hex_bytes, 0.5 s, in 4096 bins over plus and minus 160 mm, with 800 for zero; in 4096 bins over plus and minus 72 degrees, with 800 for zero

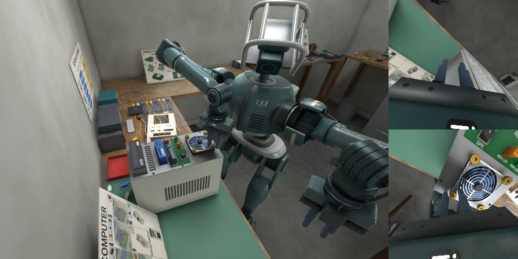R 85 485 551, 0 100 1, -88 -1 48, 23. L 286 433 213, 0 100 0, 78 0 -63, 27. Base. Camera 759, 1 60 80, 100 -2 0

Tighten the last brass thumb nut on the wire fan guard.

8047FE7FD7FE812192CA5800800800800800800C23800800800
